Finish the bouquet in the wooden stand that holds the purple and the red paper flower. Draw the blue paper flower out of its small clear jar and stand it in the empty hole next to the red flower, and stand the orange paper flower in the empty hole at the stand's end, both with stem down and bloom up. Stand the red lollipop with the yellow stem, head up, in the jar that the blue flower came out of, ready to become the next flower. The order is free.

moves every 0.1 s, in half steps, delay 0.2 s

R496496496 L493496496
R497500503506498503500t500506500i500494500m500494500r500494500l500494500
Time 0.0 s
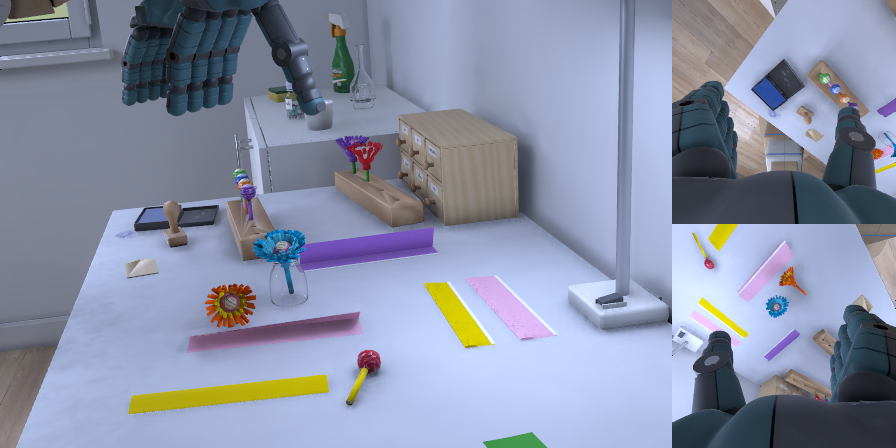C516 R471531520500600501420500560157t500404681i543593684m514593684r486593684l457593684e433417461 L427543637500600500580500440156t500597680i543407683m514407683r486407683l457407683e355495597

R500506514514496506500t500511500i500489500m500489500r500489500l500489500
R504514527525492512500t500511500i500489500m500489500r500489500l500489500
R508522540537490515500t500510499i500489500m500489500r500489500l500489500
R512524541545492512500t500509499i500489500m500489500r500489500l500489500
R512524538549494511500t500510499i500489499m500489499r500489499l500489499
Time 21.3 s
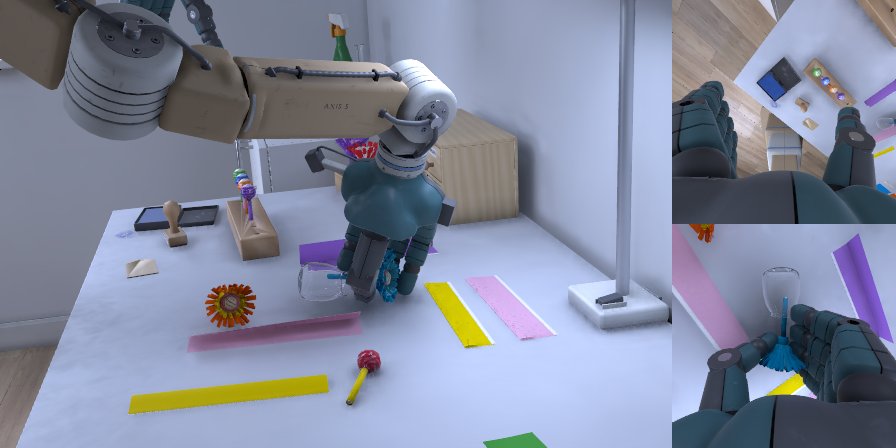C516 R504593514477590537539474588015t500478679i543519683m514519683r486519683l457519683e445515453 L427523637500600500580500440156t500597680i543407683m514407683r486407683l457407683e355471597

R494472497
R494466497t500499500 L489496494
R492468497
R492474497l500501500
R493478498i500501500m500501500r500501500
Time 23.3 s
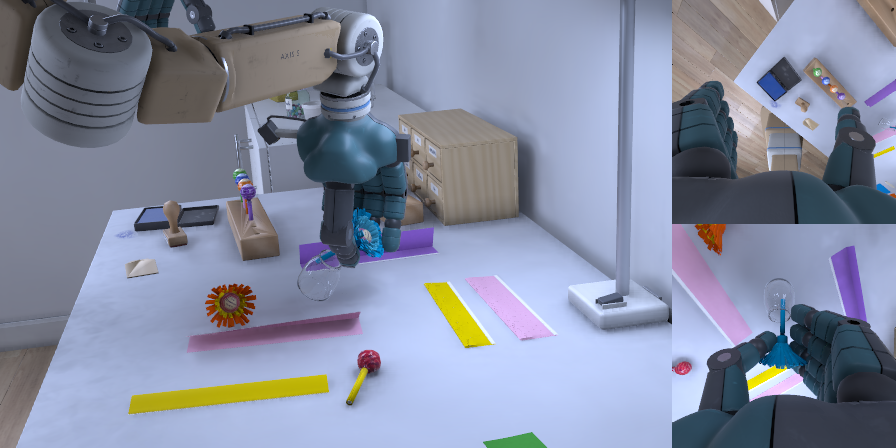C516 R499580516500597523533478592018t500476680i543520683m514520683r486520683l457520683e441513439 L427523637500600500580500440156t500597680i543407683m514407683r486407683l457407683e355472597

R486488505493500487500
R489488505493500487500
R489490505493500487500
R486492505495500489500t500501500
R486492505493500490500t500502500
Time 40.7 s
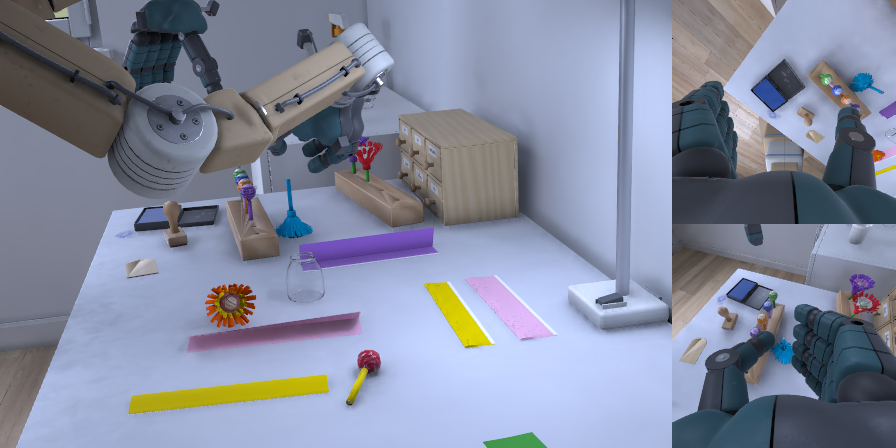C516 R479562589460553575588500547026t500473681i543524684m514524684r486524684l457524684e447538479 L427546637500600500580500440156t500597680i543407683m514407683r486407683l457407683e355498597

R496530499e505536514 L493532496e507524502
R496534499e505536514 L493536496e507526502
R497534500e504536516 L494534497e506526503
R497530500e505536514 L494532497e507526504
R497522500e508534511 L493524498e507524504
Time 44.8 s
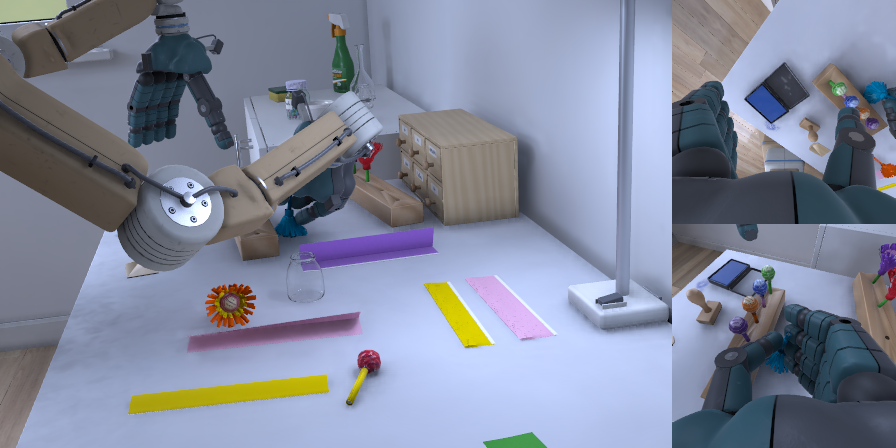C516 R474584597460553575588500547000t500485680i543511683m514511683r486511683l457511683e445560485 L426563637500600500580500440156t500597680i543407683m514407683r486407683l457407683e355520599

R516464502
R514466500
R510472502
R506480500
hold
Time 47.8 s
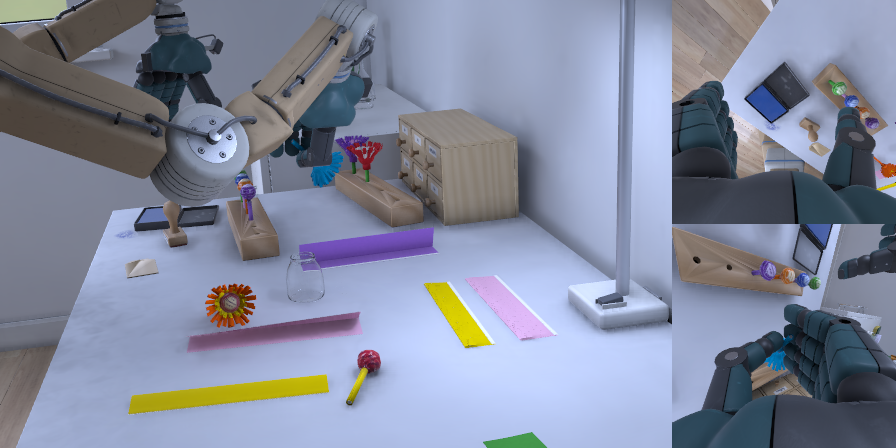C516 R481566599468576557470435570000t500486680i543510683m514510683r486510683l457510683e453545499 L426562637500600500580500440156t500597680i543407683m514407683r486407683l457407683e355520599

R490508493506458483500
R492510491507458482500
R494512491509458480500
R497514489510458479500
R500514489512458478500
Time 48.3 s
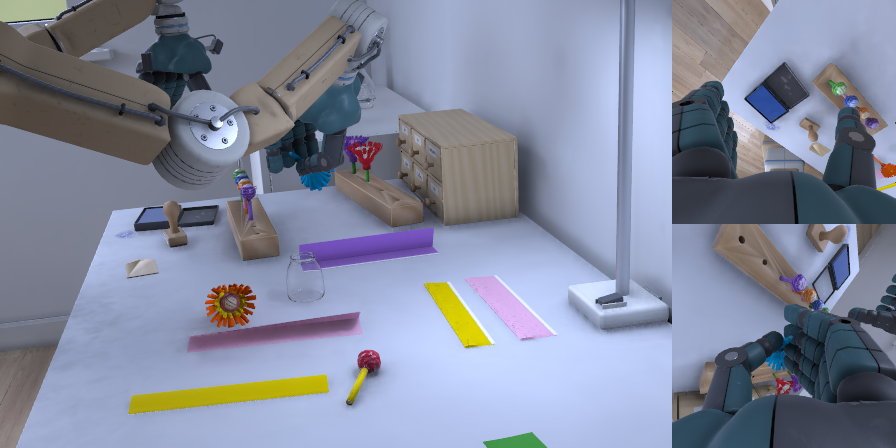C516 R479569597461579546434440546000t500486680i543510683m514510683r486510683l457510683e453542505 L426562637500600500580500440156t500597680i543407683m514407683r486407683l457407683e355520599

R504516487512460478500
R509518486513462476500
R513518485512464475500
R517518483512464472500
R520516483512464469500
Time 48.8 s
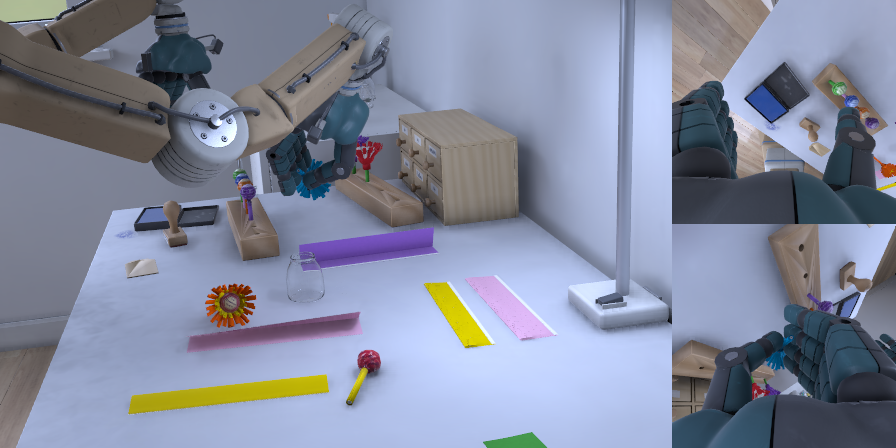C516 R481575594461582541413452513000t500486680i543510683m514510683r486510683l457510683e452542507 L426562637500600500580500440156t500597680i543407683m514407683r486407683l457407683e355520599

R524516482512466469500
R526516481509466469500
R526516481508466468500
R524514482508468470500
R523514483506474475500t500504499m500496498r500497499
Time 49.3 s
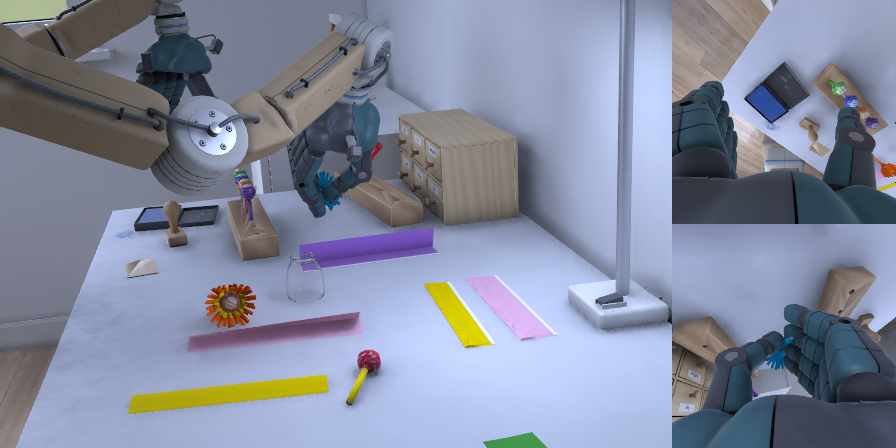C516 R488581590471588538405479478000t500486680i543510683m514510683r486510683l457510683e452543504 L426562637500600500580500440156t500597680i543407683m514407683r486407683l457407683e355520599

R516514488505482482500
R507514493503490489500
R501518496500496494500
R497520497
R496518499500500500500
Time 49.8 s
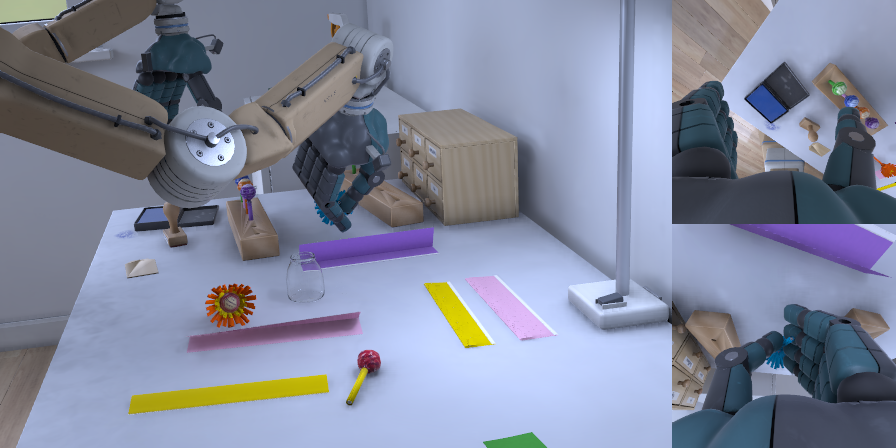C516 R494587586482591538410500456000t500486680i543510683m514510683r486510683l457510683e452546501 L426562637500600500580500440156t500597680i543407683m514407683r486407683l457407683e355520599

R496514499
R496506499
hold
hold
Rt500502499i500499500m500498499r500499500l500499500
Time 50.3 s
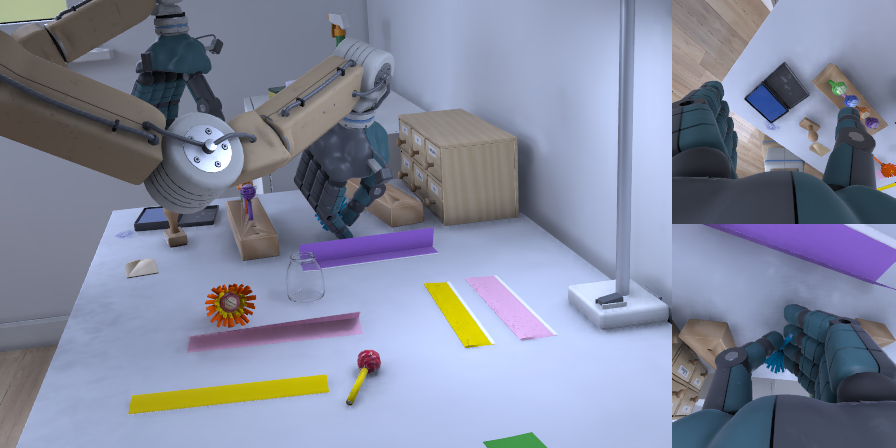C516 R494591586482591537410500456000t500485680i543510683m514510683r486510683l457510683e451548501 L426562637500600500580500440156t500597680i543407683m514407683r486407683l457407683e355520599

Rt500501500i500501500m500501500r500501500l500501500
Rt500499500
Rt500498500i500502500m500502500r500502500l500502500
Rt500497500i500502500m500502500r500502500l500502500
Rt500497500i500503500m500503500r500503500l500503500
Rt500491500i500509500m500509500r500509500l500509500
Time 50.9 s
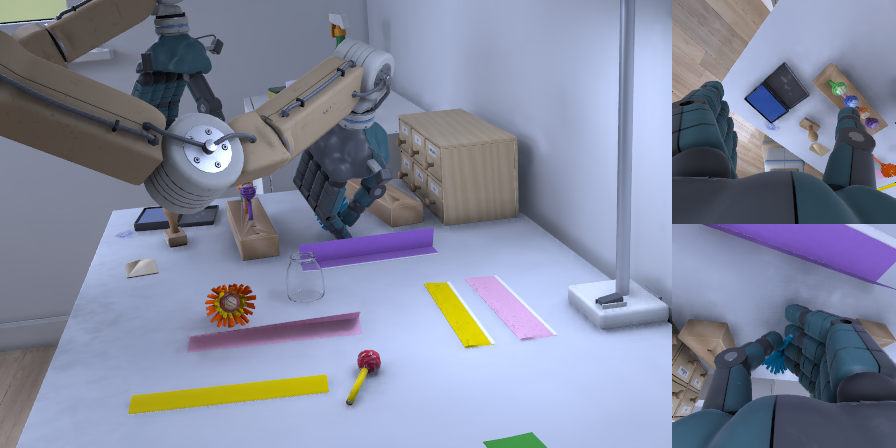C516 R494591586482591537410500456003t500484680i543512683m514512683r486512683l457512683e451548501 L426562637500600500580500440156t500597680i543407683m514407683r486407683l457407683e355520599

Rt500486500i500514500m500514500r500514500l500514500
Rt500482500i500516500m500516500r500516500l500516500
Rt500480500i500517500m500517500r500517500l500517500
Rt500480500i500519500m500519500r500519500l500519500
hold
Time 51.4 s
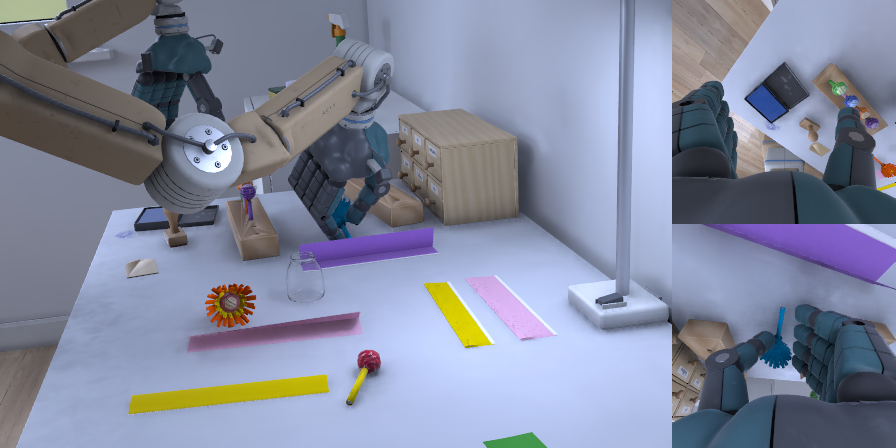C516 R494591586482591537410500456032t500470680i543528683m514528683r486528683l457528683e451548501 L426562637500600500580500440156t500597680i543407683m514407683r486407683l457407683e355520599

hold
hold
hold
hold
R496486499
R496468499
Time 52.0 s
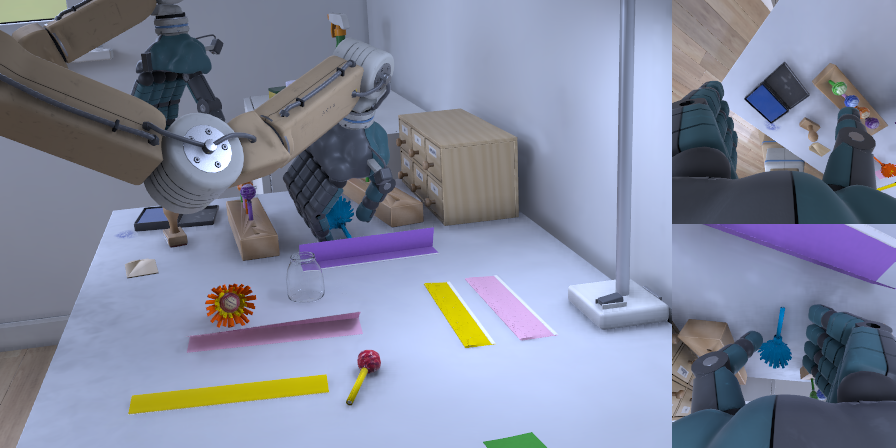C516 R494591586482591537410500456064t500454680i543544683m514544683r486544683l457544683e451548501 L426562637500600500580500440156t500597680i543407683m514407683r486407683l457407683e355520599

R496452501499502499500
R494448506494504494500
R493458510490506493500
R490474515486510491500
R488488517485510490500
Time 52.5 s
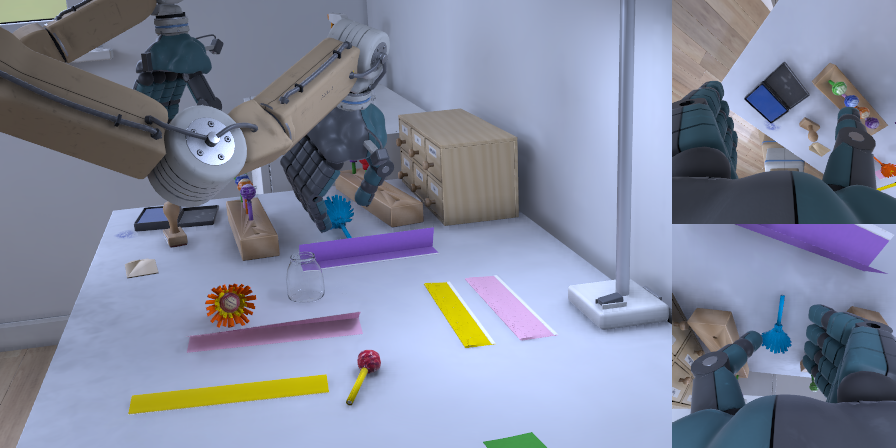C516 R494583587484592536409501458065t500453680i543544683m514544683r486544683l457544683e452546502 L426562637500600500580500440156t500597680i543407683m514407683r486407683l457407683e355520599

R486494517483510488500
R486494517483512488500
R487494515483512488500
R487494515483510488500
R487494518485510490500
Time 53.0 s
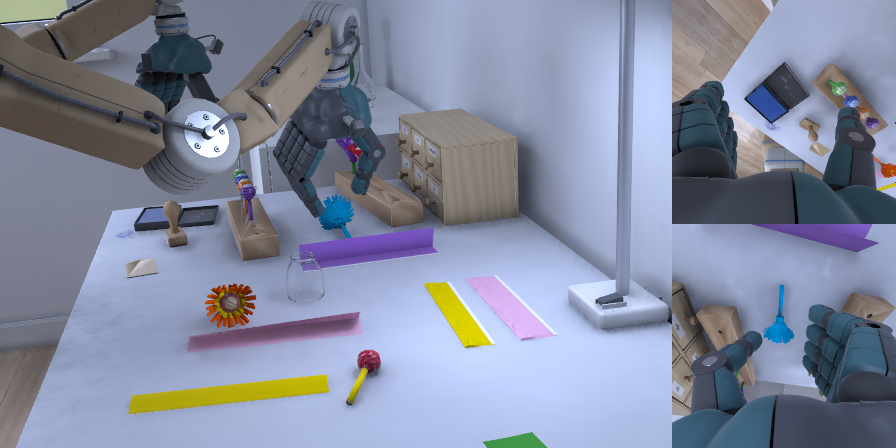C516 R492580591494597525406503465065t500453680i543544683m514544683r486544683l457544683e448545512 L426563637500600500580500440156t500597680i543407683m514407683r486407683l457407683e355520599

R487494518486512488500
R487496515485512487500
R487494515483510488500
R488494517483510488500
R488494517483512488500
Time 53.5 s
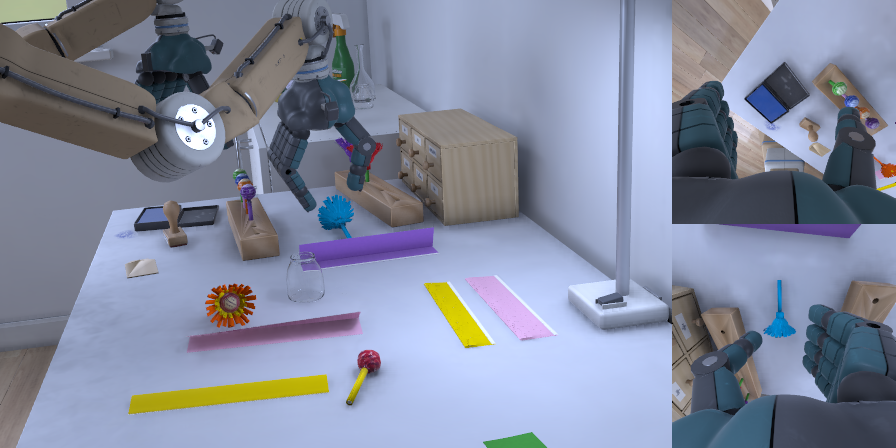C516 R489580596508599508403509476065t500453680i543544683m514544683r486544683l457544683e442543524 L426562637500600500580500440156t500597680i543407683m514407683r486407683l457407683e355520599

R487496515483512488500
R487496515486510488500
R488496514486510488500
R488494511489508491500
R490494507492504494500
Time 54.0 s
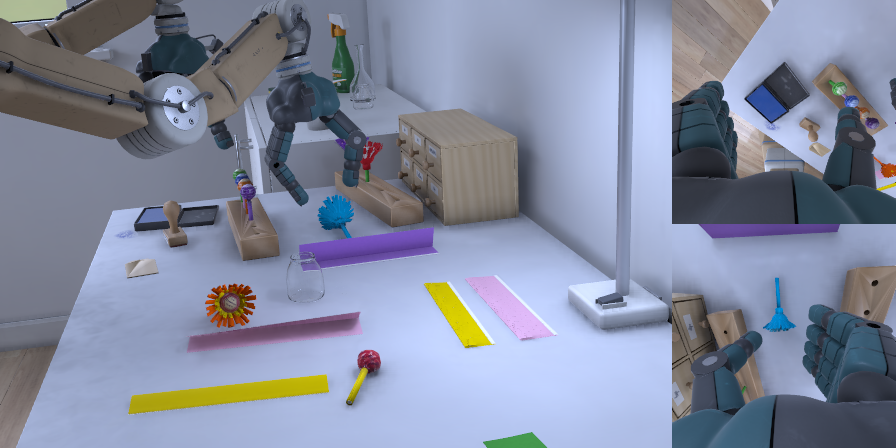C516 R488580600517598493403515483065t500453680i543544683m514544683r486544683l457544683e435538536 L426562637500600500580500440156t500597680i543407683m514407683r486407683l457407683e355520599

R494496500
hold
R494496497501502499500
hold
R496496499500500500500
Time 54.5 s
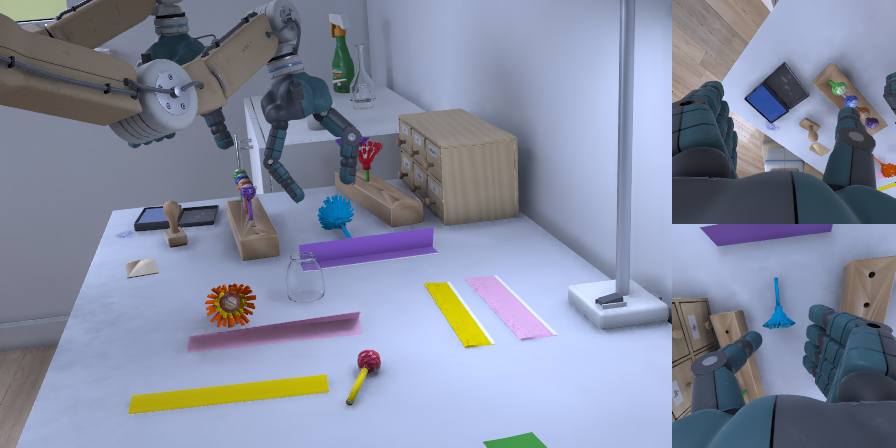C516 R486580602522596484403520487065t500453680i543544683m514544683r486544683l457544683e432534541 L426562637500600500580500440156t500597680i543407683m514407683r486407683l457407683e355520598

hold
hold
R500500492500496503500
R506506489501492507500
R509510486503490509500
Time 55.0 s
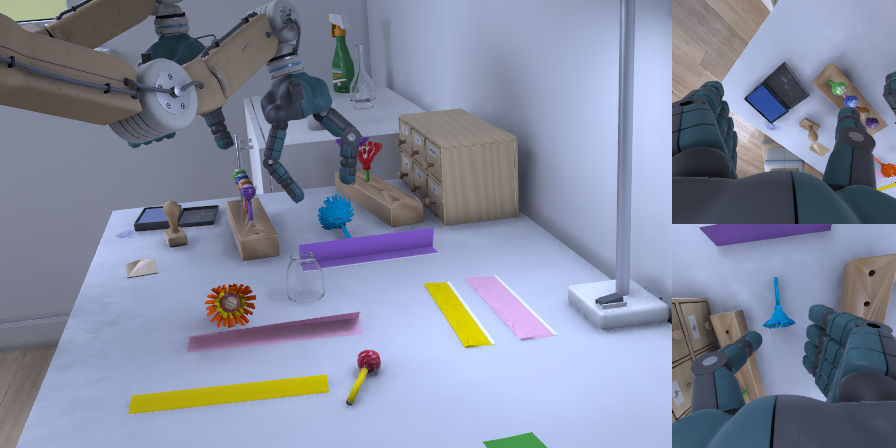C516 R486580602522596484403520487065t500453680i543544683m514544683r486544683l457544683e431534541 L426562637500600500580500440156t500597680i543407683m514407683r486407683l457407683e355520599

R510508485503488509500
R510510485500488508500
R509512486500488508500
R507518487501490507500
R504524487
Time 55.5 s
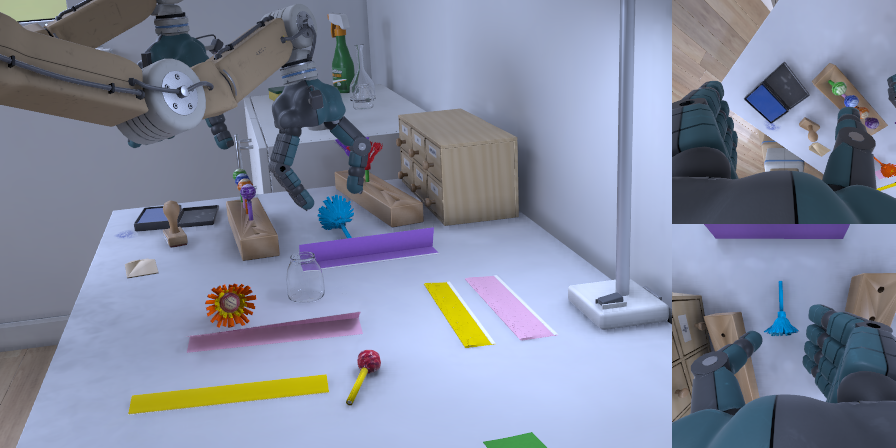C516 R490583600515598487403512478065t500453680i543544683m514544683r486544683l457544683e435533538 L426562637500600500580500440156t500597680i543407683m514407683r486407683l457407683e355520599

R502528490501498501500
R497526491
R496518493
R496512493
R496504496
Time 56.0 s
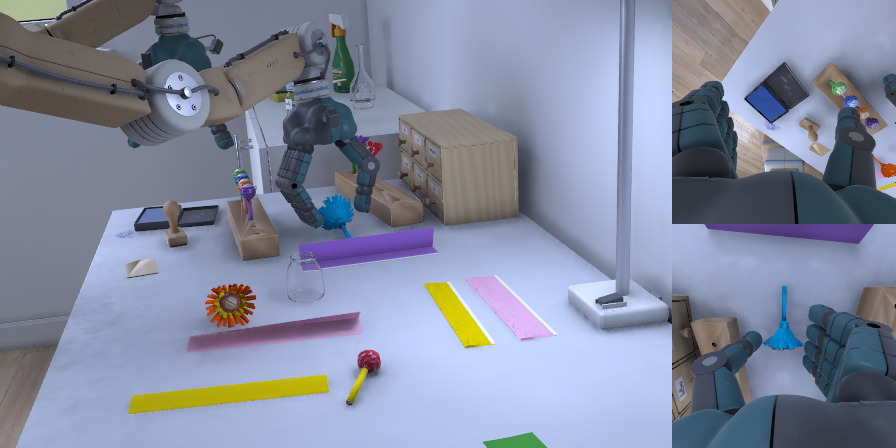C516 R492591598512599488404508473065t500453680i543544683m514544683r486544683l457544683e436534536 L426562637500600500580500440156t500597680i543407683m514407683r486407683l457407683e355520599

hold
hold
Rt500503500i500497500m500497500r500497500l500497500
R496496496t500508500i500492500m500492500r500492500l500492500
Rt500512500i500488500m500488500r500488500l500488500
Rt500512500i500488500m500488500r500488500l500488500
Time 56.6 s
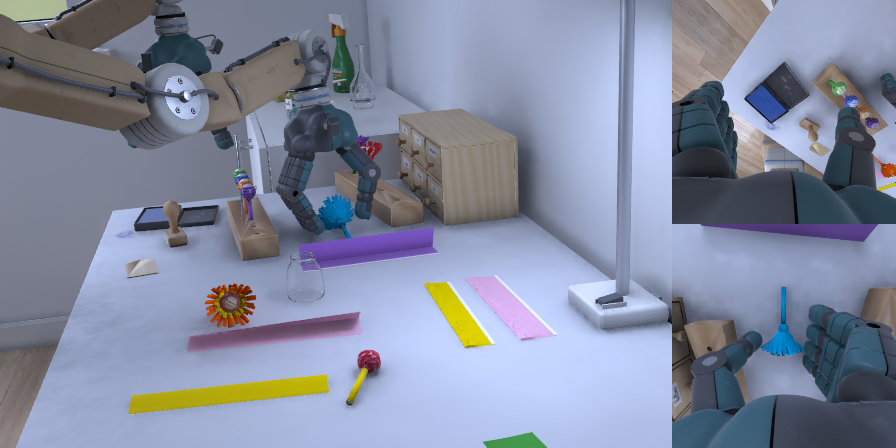C516 R492593597512599488404508473065t500453680i543544683m514544683r486544683l457544683e436535536 L426562637500600500580500440156t500597680i543407683m514407683r486407683l457407683e355520599

Rt500512500i500488500m500488500r500488500l500488500
Rt500501500i500499500m500499500r500499500l500499500
Rt500504499i500499500m500499500r500499500l500499500
Rt500507498i500498499m500498499r500498499l500498499
hold
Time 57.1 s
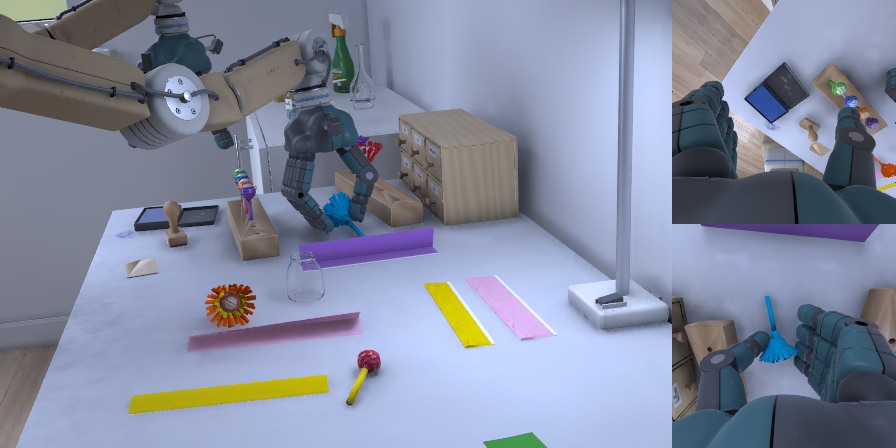C516 R492593597512599488404509473037t500466681i543529683m514529683r486529683l457529683e436535536 L426562637500600500580500440156t500597680i543407683m514407683r486407683l457407683e355520599

Rt500506499
Rt500502501i500497501m500497501r500497501l500497501
Rt500499501i500501501m500501501r500501501l500501501
Rt500502500i500499500m500499500r500499500l500499500
Rt500499500
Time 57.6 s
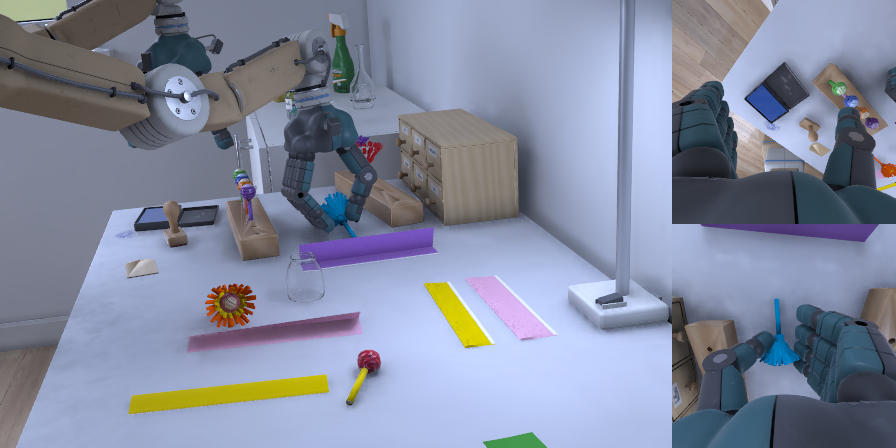C516 R492593597512599488404509473029t500472679i543527683m514527683r486527683l457527683e436535536 L426562637500600500580500440156t500597680i543407683m514407683r486407683l457407683e355520599

Rt500502500
Rt500501500i500499500m500499500r500499500l500499500
Ri500501500m500501500r500501500l500501500
Rt500503499i500499500m500499500r500499500l500499500
Rt500505499i500498500m500498500r500498500l500498500
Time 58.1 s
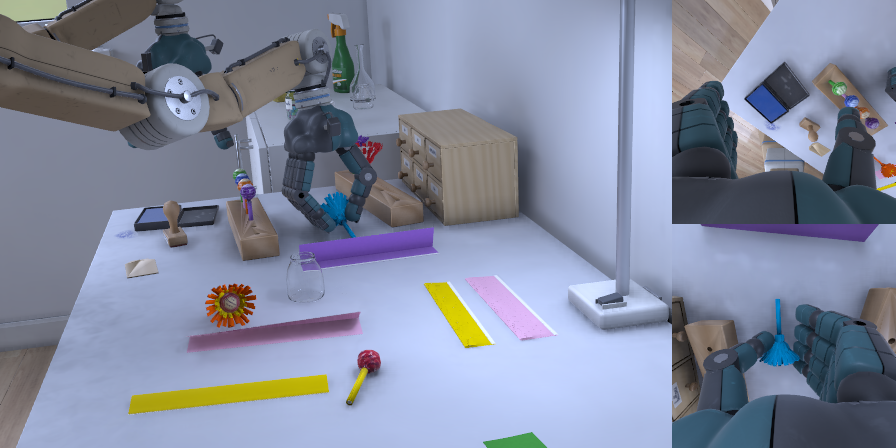C516 R492593597512599488404509473028t500472680i543526683m514526683r486526683l457526683e436535536 L426562637500600500580500440156t500597680i543407683m514407683r486407683l457407683e355520599

hold
hold
Ri500498500m500498500r500498500l500498500
Rt500503500
hold
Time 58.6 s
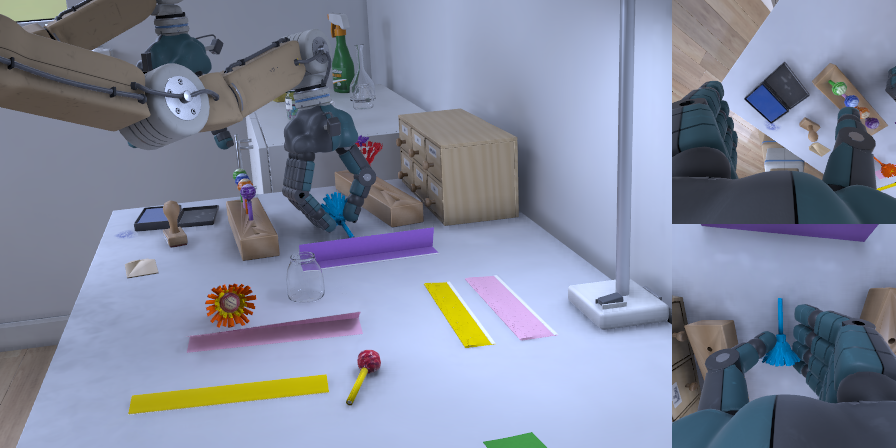C516 R492593597512599488404509473024t500475679i543525683m514525683r486525683l457525683e436535536 L426562637500600500580500440156t500597680i543407683m514407683r486407683l457407683e355520599

Rt500502500
Rt500501500
R494492497
R494482497t500499500
R494474497
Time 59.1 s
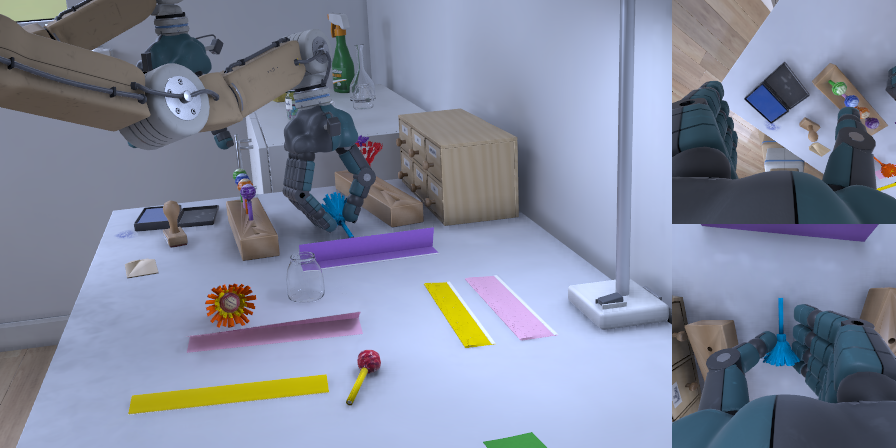C516 R492593597512599488404509473022t500476679i543524683m514524683r486524683l457524683e436535536 L426562637500600500580500440156t500597680i543407683m514407683r486407683l457407683e355520599

R496472496
R496474496r500500501
R496478496l500501500
R494484497i500501500m500501500r500501500
Rt500499500
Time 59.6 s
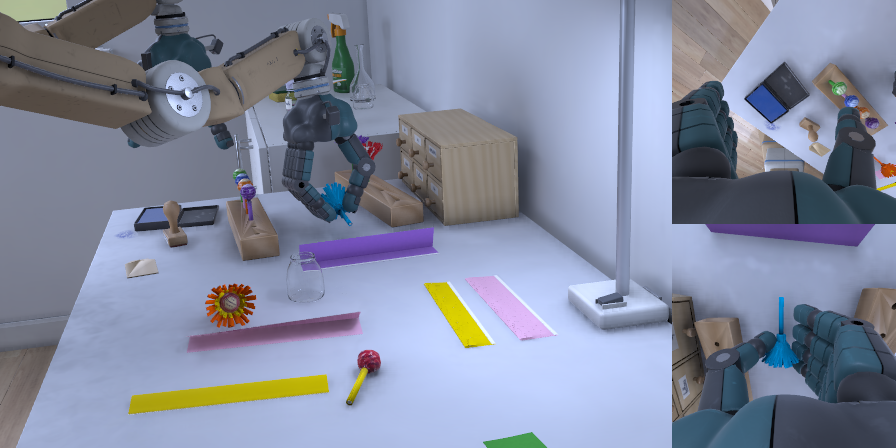C516 R492588597512599488404509473023t500475680i543523683m514523683r486523683l457523683e437534536 L426562637500600500580500440156t500597680i543407683m514407683r486407683l457407683e355520599

hold
hold
Rt500501500i500499500m500499500r500499500l500499500
Rt500501500
hold
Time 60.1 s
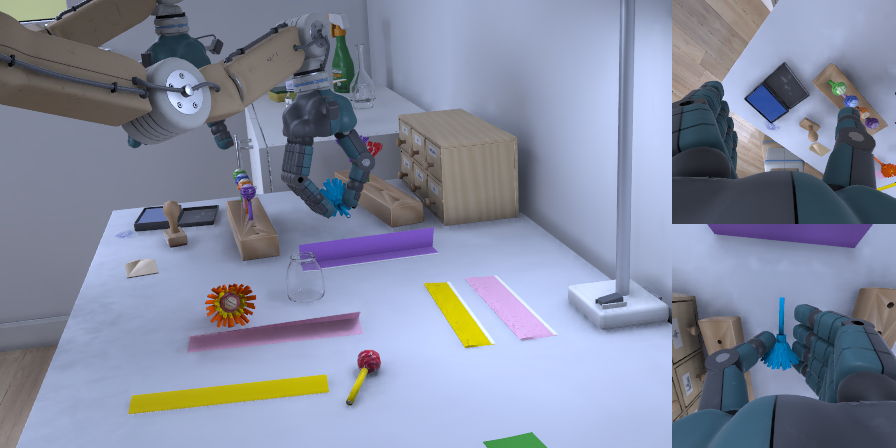C516 R492587597512599488404509473025t500474680i543524683m514524683r486524683l457524683e437533536 L426562637500600500580500440156t500597680i543407683m514407683r486407683l457407683e355520599

R494496494
R496498487500498503500
R496502482501496507500t500499500
R496504479503496509500t500498500i500501500m500501500r500501500l500501500
R496504479500494508500
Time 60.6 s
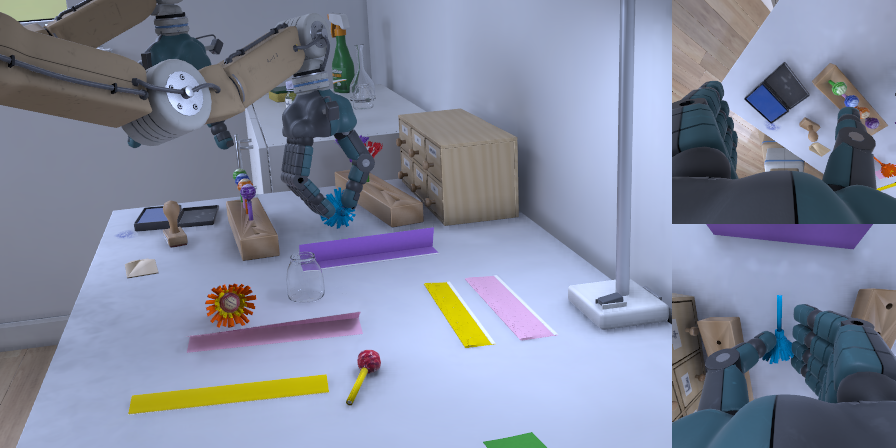C516 R492587597512599488404508473023t500474680i543523683m514523683r486523683l457523683e437534536 L426562637500600500580500440156t500597680i543407683m514407683r486407683l457407683e355520599

R495502483501494507500
hold
hold
hold
R494496497
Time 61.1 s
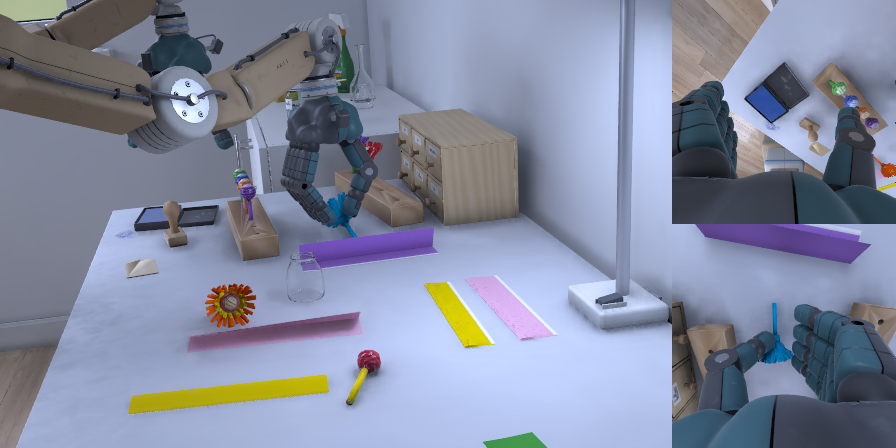C516 R492589593505599490405502468026t500473680i543524683m514524683r486524683l457524683e439536532 L426562637500600500580500440156t500597680i543407683m514407683r486407683l457407683e355520599

R494496497t500494500i500505500m500505500r500505500l500505500
R496496504501500499500t500489500i500511500m500511500r500511500l500511500
R496496510t500484500i500516500m500516500r500516500l500516500
R496494510501498499500t500485500i500514500m500514500r500514500l500514500
R496494510
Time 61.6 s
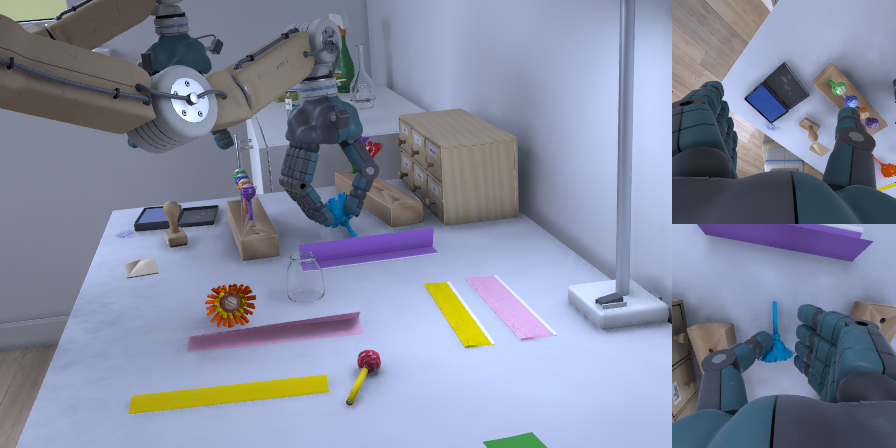C516 R492589594506599490405503469039t500467680i543531683m514531683r486531683l457531683e439536532 L426562637500600500580500440156t500597680i543407683m514407683r486407683l457407683e355520599

R497494511504498499500
R496496510i500502500m500502500r500502500l500502500
R494496508
R496496510503500497500
R494500508
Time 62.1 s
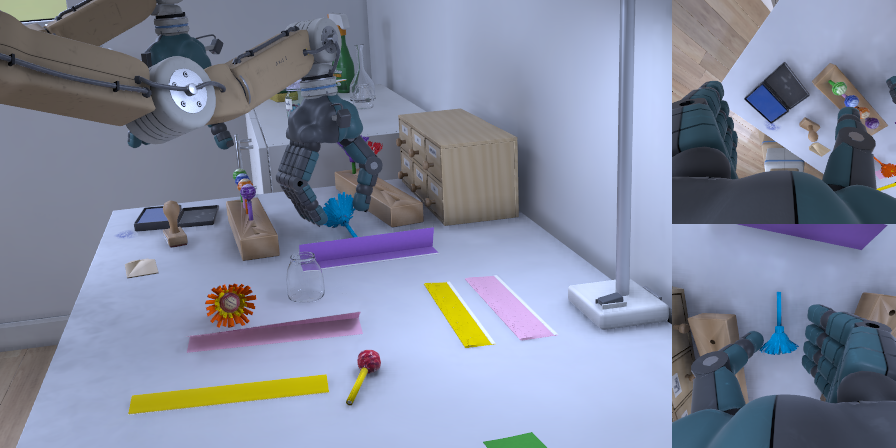C516 R492589598507599492406504467062t500455680i543543683m514543683r486543683l457543683e439533535 L426562637500600500580500440156t500597680i543407683m514407683r486407683l457407683e355520599

R496506504501498499500
R496512501
R496516496
R494514494
R494508494
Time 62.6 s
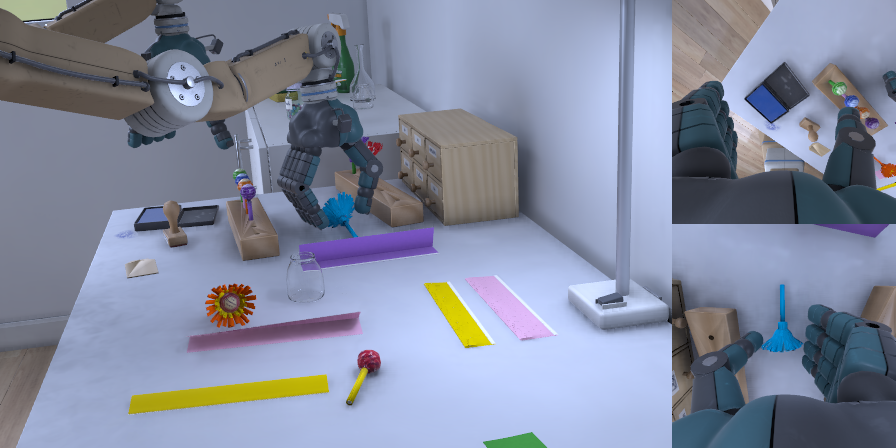C516 R493592600507599493406505467063t500455680i543543683m514543683r486543683l457543683e438531537 L426562637500600500580500440156t500597680i543407683m514407683r486407683l457407683e355520599

hold
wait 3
Rt500504500i500496500m500496500r500496500l500496500
Rt500510500i500490500m500490500r500490500l500490500
Rt500512500i500488500m500488500r500488500l500488500
R494496494t500511500i500488500m500488500r500488500l500488500
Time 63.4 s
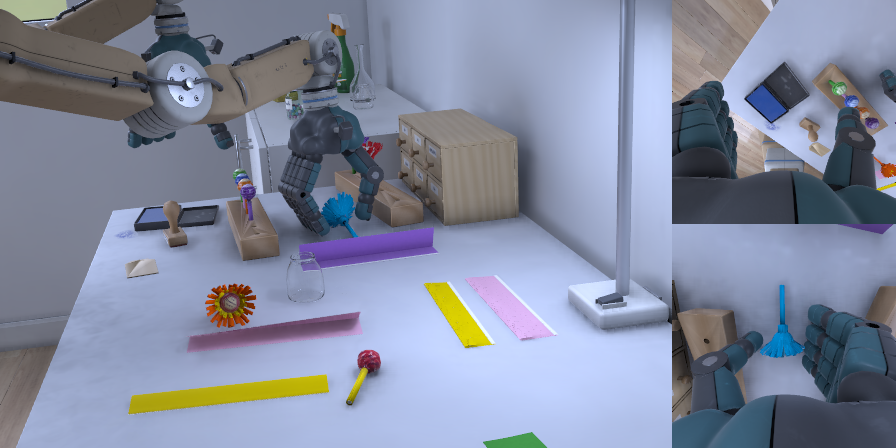C516 R493594600507600493406505466062t500455680i543543683m514543683r486543683l457543683e437531537 L426562637500600500580500440156t500597680i543407683m514407683r486407683l457407683e355520599

Rt500511500i500488500m500488500r500488500l500488500
Rt500504500i500494500m500494500r500498500l500494500
Rt500503500i500499500m500499500r500499500l500499500
Rt500506499i500499500m500499500r500499500l500499500
Ri500498499m500498499r500498499l500498499
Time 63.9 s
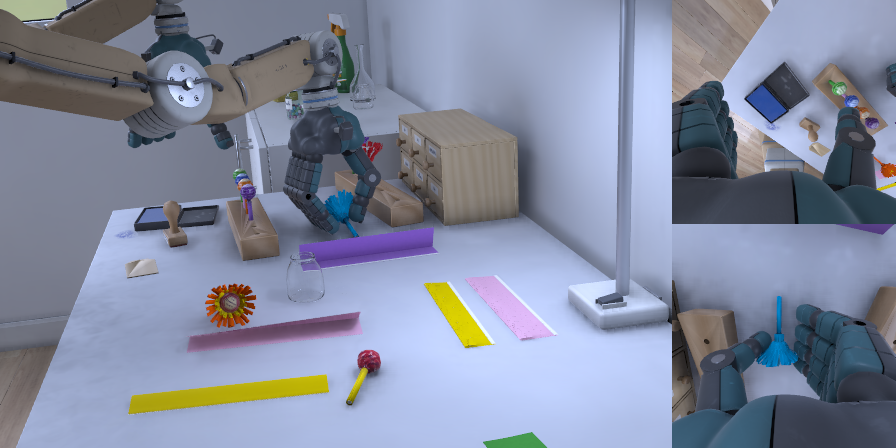C516 R493594600507600493406505466032t500468680i543526683m514526683r486526683l457526683e438531537 L426562637500600500580500440156t500597680i543407683m514407683r486407683l457407683e355520599

hold
Rt500505499i500498500m500498500r500498500l500498500
Rt500503499
Rt500501500
Rt500499501
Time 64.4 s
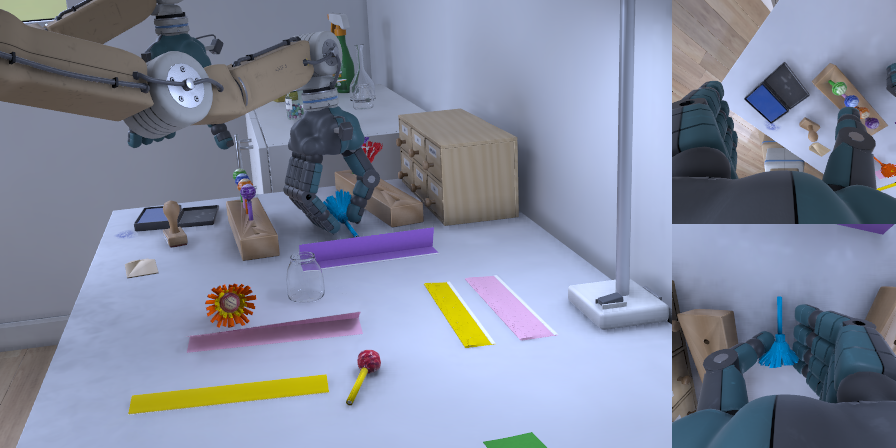C516 R493595600508599493406505466027t500473679i543525683m514525683r486525683l457525683e437531537 L426562637500600500580500440156t500597680i543407683m514407683r486407683l457407683e355520599

Rl500499500
Ri500499500m500499500r500499500
Rt500501500
hold
R494494494i500499500m500499500r500499500
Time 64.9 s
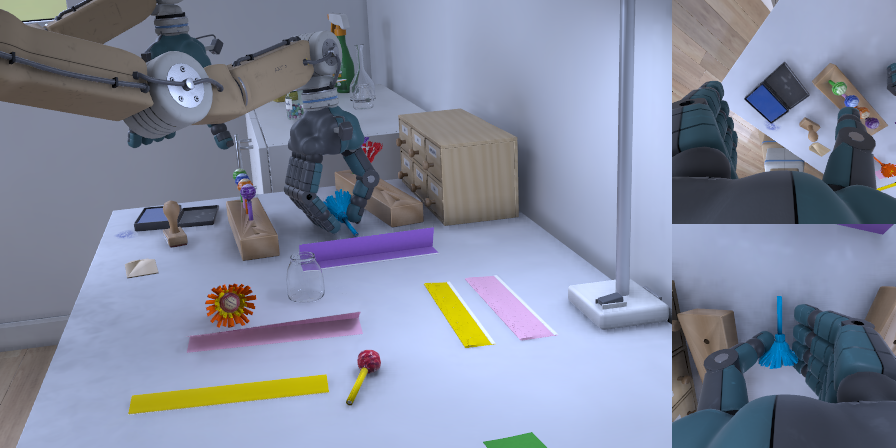C516 R493594600507599493406505466027t500472680i543524683m514524683r486524683l457524683e437531537 L426562637500600500580500440156t500597680i543407683m514407683r486407683l457407683e355520599

Rt500502500l500499500
hold
Ri500499500m500499500r500499500
Rl500499500
R492494494
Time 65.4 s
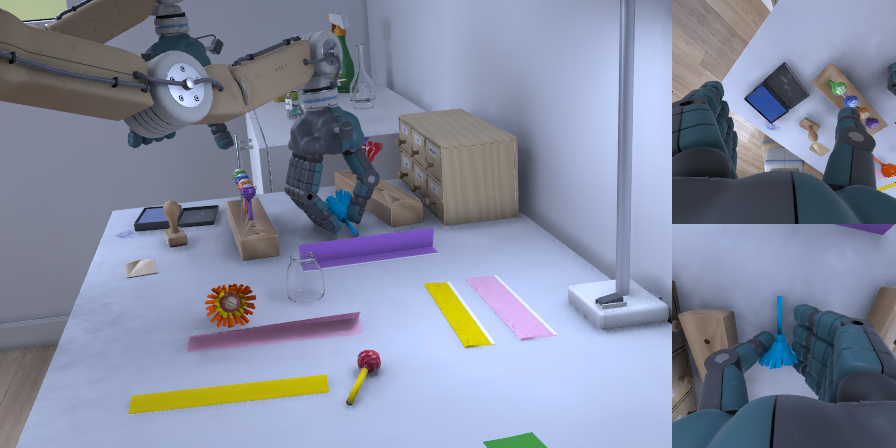C516 R493594600508599493406505466025t500473680i543524683m514524683r486524683l457524683e437531537 L426562637500600500580500440156t500597680i543407683m514407683r486407683l457407683e355520599

Ri500498500m500498500r500498500
Rt500502500l500499500
Rl500499500
Rt500503499
Rl500499500
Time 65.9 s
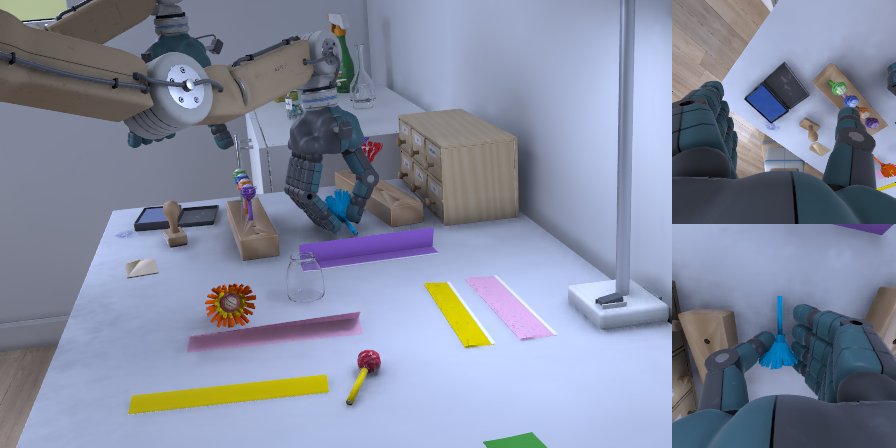C516 R493594600508599493406505467024t500473680i543523684m514523684r486523684l457523684e437532537 L426562637500600500580500440156t500597680i543407683m514407683r486407683l457407683e355520599

hold
hold
hold
R496490496506502500500
R496484496513506502500
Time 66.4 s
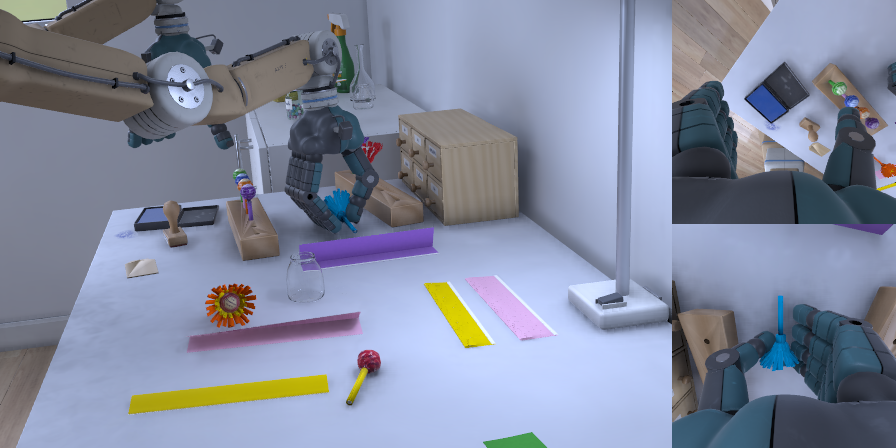C516 R493594600508599493406505466023t500474680i543522684m514522684r486522684l457522684e437532537 L426562637500600500580500440156t500597680i543407683m514407683r486407683l457407683e355520599

R496480496516506502500i500498500m500498500r500498500l500498500
R496480496516506502500
R497480497517506503500
R497482497517506503500
R497482497517506503500
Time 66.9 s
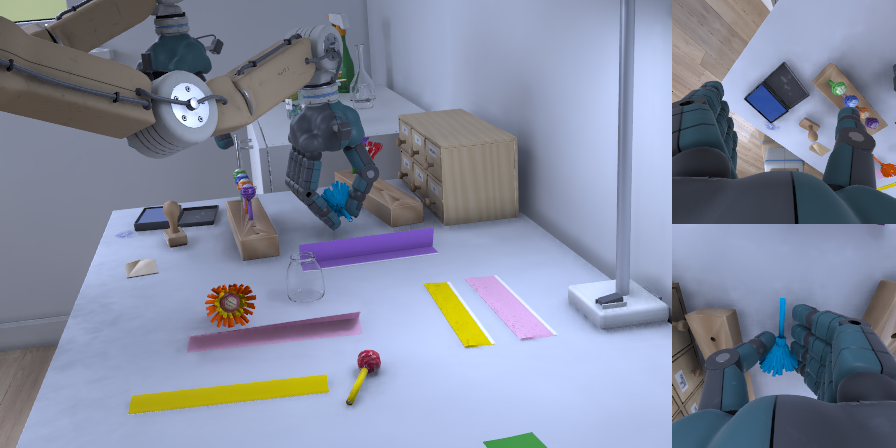C516 R493591600507600503405507471021t500475680i543521684m514521684r486521684l457521684e440538530 L426562637500600500580500440156t500597680i543407683m514407683r486407683l457407683e355520599

R497482497517506503500t500502499
R497482500518506502500t500503499i500499499m500499499
R497482500517508503500
R497484497517506503500r500499499l500499499
R497484497516506502500
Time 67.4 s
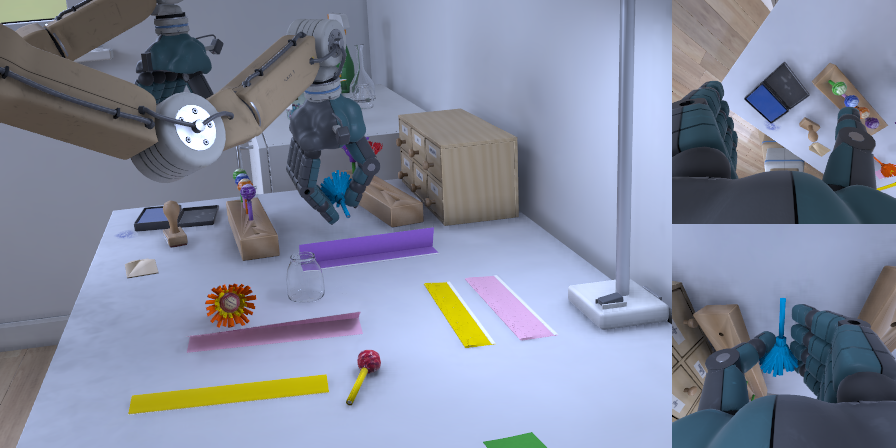C516 R493587600505598520403509478020t500475679i543521684m514521684r486521684l457521684e443544521 L426562637500600500580500440156t500597680i543407683m514407683r486407683l457407683e355520599

R497486497516506502500t500503500
R497486500517506503500i500499500m500499500r500499500l500499500
R497488500517506503500
R499488499517506503500
R497490500517506503500r500498500l500498500
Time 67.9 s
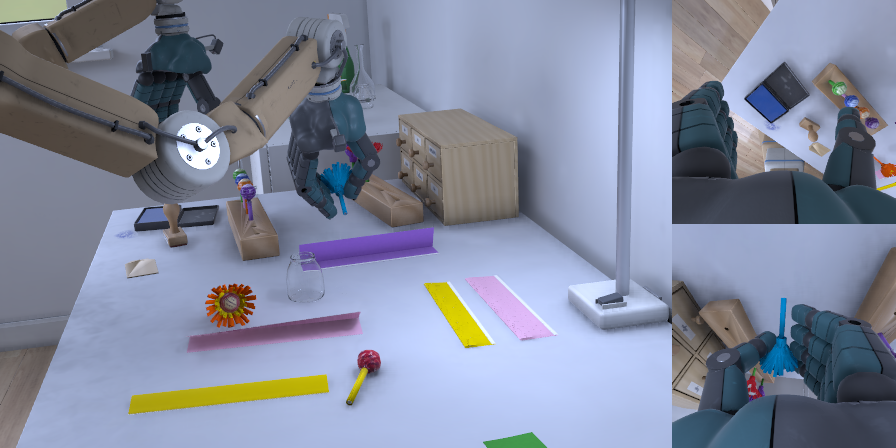C516 R493584601504594534401509486019t500476679i543521683m514521683r486521683l457521683e445549513 L426562637500600500580500440156t500597680i543407683m514407683r486407683l457407683e355520599

R496490499517506503500
R497490497517506500500t500501500
R497490500518506502500
R497490500517506503500r500499500l500499500
R499490499517506503500
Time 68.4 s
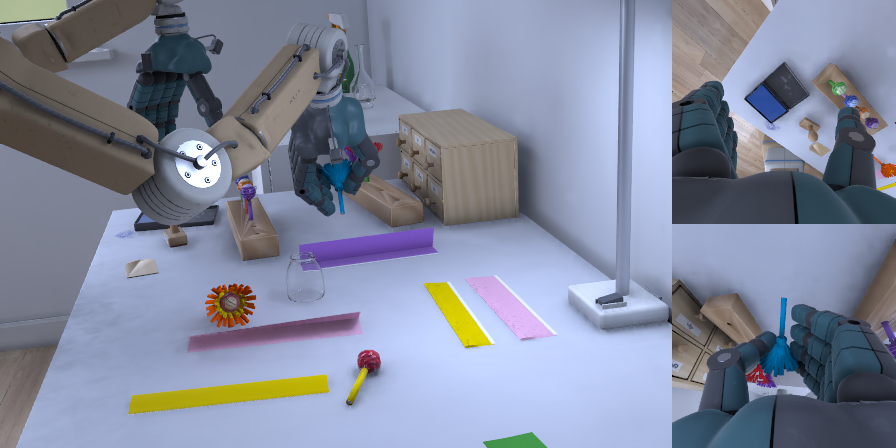C516 R493582601505587548401509494018t500476680i543520683m514520683r486520683l457520683e446553504 L426562637500600500580500440156t500597680i543407683m514407683r486407683l457407683e355520599

R497490500517506503500t500501500
R497492500516506502500
R497492500517506500500t500499500
R497492500518506502500r500499500l500499500
R497492500517506503500r500501500l500501500
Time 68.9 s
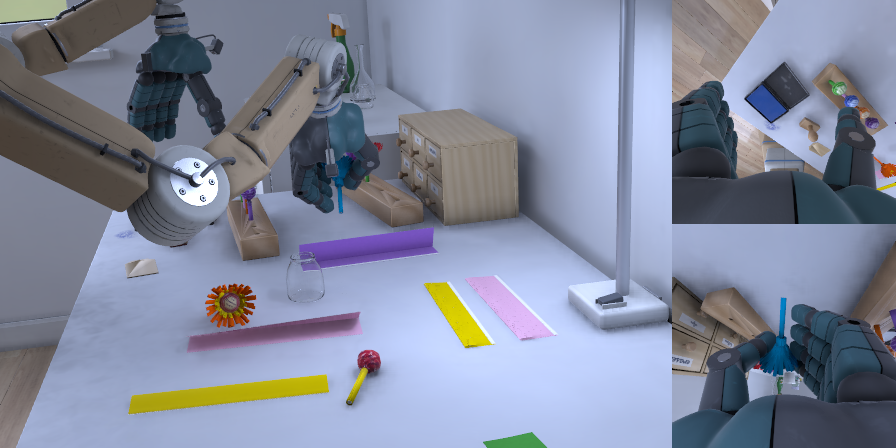C516 R493580601506579561400506501019t500476680i543520683m514520683r486520683l457520683e446557495 L426562637500600500580500440156t500597680i543407683m514407683r486407683l457407683e355520599

R497492500517506503500t500501500
R497492500517506503500t500502500r500501500l500501500
R499494499516506502500t500503499r500499500l500499500
R497494500517506500500
R497494500516506502500
